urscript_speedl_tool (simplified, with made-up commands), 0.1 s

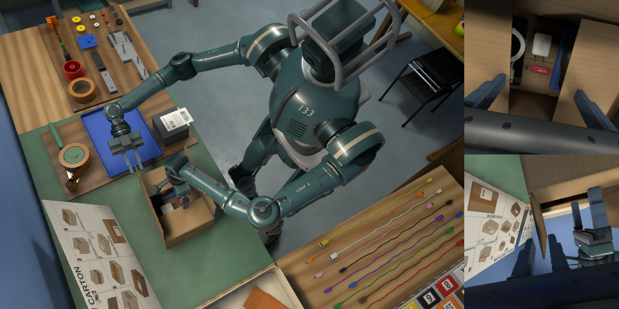R -211 1093 535, 43 32 -84, 89 0 46, 22. L -65 1157 486, 0 100 1, -43 0 90, 110. Base. Camera 1268, 9 87 49, 99 -11 0

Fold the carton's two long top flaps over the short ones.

right: speedl(in_tool([0.001, -0.004, 0.029, 0.00, 0.00, 0.00]), a=5)
right: rq_move(255)
left: speedl(in_tool([0.000, 0.000, 0.000, 0.00, 0.00, 0.00]), a=5)
left: rq_move(0)
set_base([0.000, 0.000, 0.00])
